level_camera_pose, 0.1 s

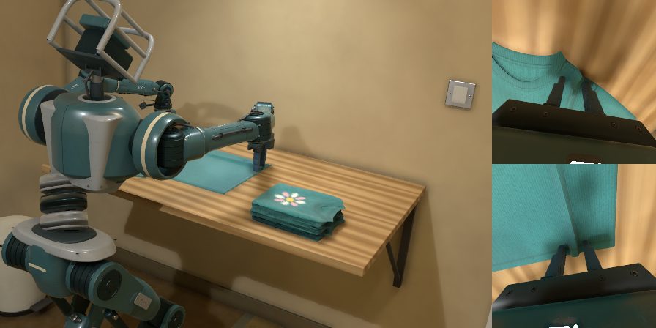R 99 730 1947, 0 100 1, 50 -1 87, 32. L -279 730 2161, 0 100 1, 49 -1 87, 33. Base. Camera 1544, 2 35 94, 100 -7 0
R525682737500600501550499587032 L430682790500600501549499587033 B500500500

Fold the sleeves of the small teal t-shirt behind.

R525684737500600501550499587027 L430683790500600501549499587027
